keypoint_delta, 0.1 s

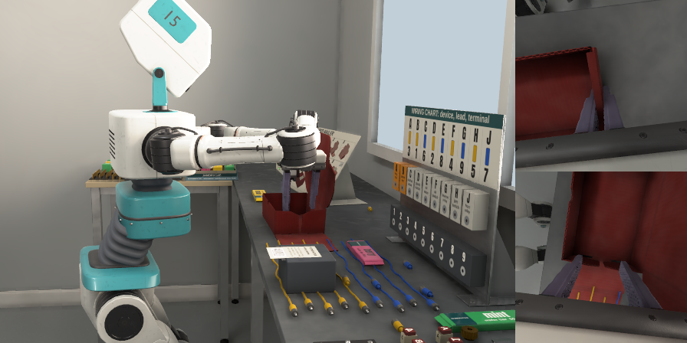R 127 349 1493, -4 98 18, 98 0 17, 71. L 99 427 1724, 0 100 1, -14 -1 99, 9. Base. Camera 444, 0 16 99, 100 -1 0

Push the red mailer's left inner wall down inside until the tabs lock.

R501483490534501494456500496 L500500499501499495498499513 B500500500
